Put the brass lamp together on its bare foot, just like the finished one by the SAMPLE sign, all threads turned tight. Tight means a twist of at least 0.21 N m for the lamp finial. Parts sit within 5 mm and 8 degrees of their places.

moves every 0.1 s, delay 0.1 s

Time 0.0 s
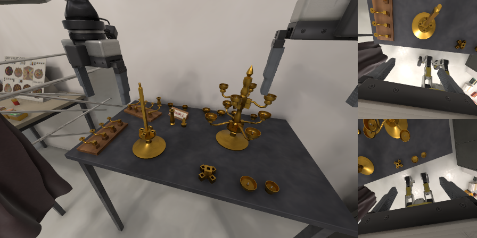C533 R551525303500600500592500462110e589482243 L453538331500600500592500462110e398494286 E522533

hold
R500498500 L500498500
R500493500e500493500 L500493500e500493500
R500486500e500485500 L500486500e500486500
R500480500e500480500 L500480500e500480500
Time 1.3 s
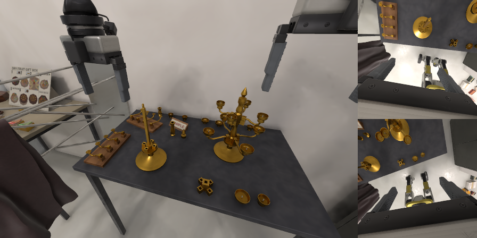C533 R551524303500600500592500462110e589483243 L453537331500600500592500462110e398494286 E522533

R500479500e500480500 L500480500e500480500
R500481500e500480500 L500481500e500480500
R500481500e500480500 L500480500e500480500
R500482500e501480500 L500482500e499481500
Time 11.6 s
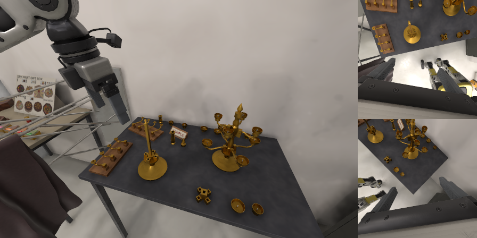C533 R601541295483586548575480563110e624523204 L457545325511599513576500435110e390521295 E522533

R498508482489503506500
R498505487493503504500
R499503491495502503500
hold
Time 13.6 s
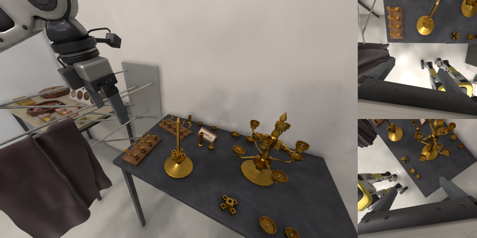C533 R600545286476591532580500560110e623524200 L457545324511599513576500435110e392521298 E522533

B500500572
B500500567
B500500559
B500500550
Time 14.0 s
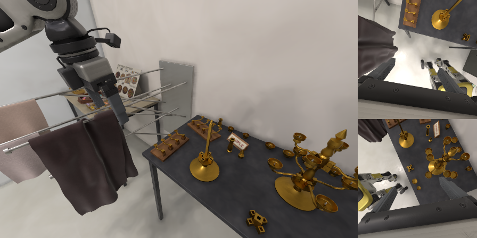C533 R600545286476591532580500560110e624524203 L457545324511599513576500435110e389521295 E522533

R501500499 B500500539
L501500500 B500500526
B500500512
R501500499 L502500500 B504500507
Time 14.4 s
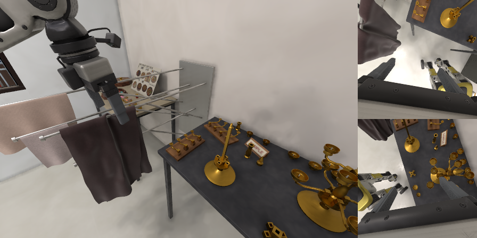C533 R600545286476591532580500560110e624524202 L457545324511599513576500435110e390521295 E522533

B512500515
B522501529
L499501502 B532501543
R499500503 B540502554
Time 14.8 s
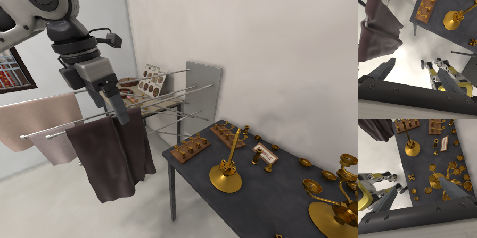C533 R600544286476591533580500560110e623524199 L457545325511599513576500435110e390521295 E522533

B546502562
B551503568
L499501501 B554504573
B555504574
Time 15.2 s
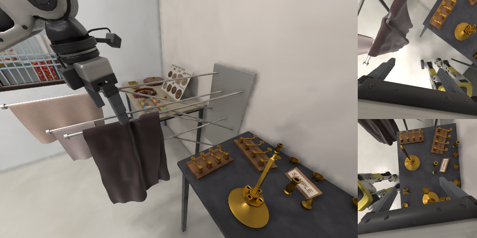C533 R600544286475591533580500560110e622524197 L457545324511599513576500435110e390521295 E522533

R499500501 B554504573
B551503569
B546503562
B539502554
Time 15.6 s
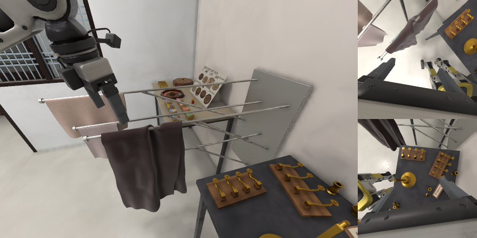C533 R600545286475591532580500560110e622524198 L457545324511599512576500435110e390521295 E522533

B531502543
R500499498 B522501531
B513500518
L501499499
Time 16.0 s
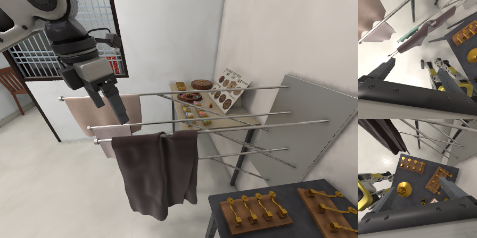C533 R600545286476592532580501560110e624524201 L457545324511599512576500435110e390521294 E522533

R501500497
hold
hold
hold
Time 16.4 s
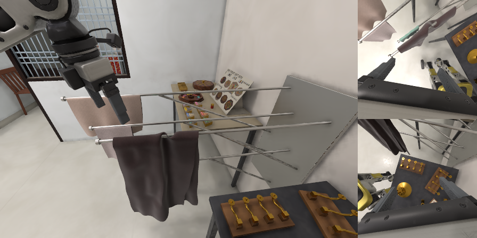C533 R600545286476591533580500560110e624524203 L457545325511599513576500435110e390521295 E522533

hold
hold
E495500
E477500
E448500
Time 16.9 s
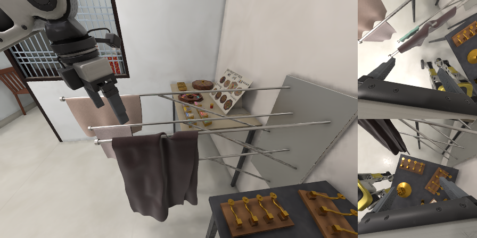C533 R599545287475591532580500561110e624524204 L456545324511599513576500435110e389521294 E522533

E415500
E385500
E365500
E357500
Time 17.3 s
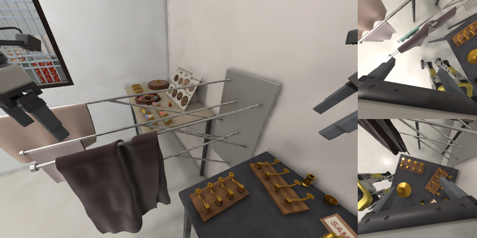C533 R563545325464591518545500589110e622524262 L418545296504599516597500475110e371521239 E496533

E361500
E378500
E405500
E441500
